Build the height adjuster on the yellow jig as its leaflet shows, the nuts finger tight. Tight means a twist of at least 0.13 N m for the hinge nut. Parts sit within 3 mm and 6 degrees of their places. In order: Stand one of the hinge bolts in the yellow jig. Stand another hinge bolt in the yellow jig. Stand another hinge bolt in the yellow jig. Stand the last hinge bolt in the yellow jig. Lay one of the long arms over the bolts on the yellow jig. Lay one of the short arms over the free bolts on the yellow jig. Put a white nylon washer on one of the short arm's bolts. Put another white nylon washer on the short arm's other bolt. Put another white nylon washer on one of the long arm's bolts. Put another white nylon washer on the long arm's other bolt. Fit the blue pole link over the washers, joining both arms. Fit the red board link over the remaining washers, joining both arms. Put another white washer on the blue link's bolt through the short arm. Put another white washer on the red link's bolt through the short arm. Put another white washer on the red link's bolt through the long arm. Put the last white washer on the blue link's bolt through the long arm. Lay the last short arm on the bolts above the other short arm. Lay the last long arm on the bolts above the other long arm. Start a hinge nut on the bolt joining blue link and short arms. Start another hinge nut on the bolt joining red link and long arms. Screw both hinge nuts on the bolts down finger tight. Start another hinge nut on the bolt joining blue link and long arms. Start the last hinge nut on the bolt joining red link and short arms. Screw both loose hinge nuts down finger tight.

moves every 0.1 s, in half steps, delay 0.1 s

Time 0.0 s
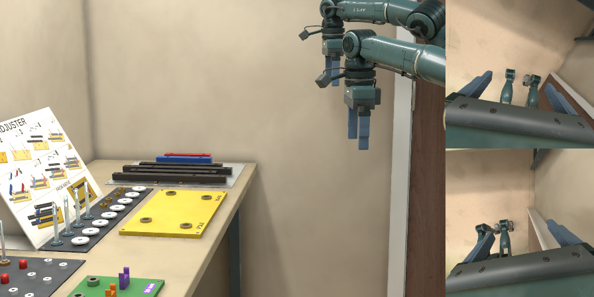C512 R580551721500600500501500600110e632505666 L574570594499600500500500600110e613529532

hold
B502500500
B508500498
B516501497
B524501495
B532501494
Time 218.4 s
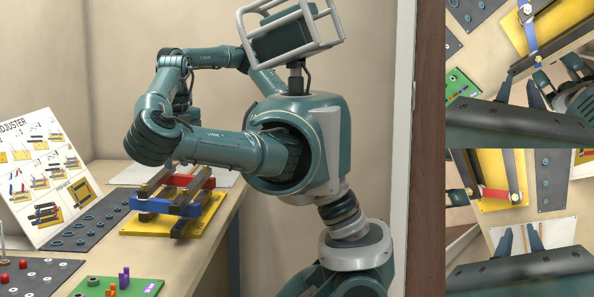C512 R462584698499600499401499510031e520533746 L472582597499600501583501556030e469551526

done
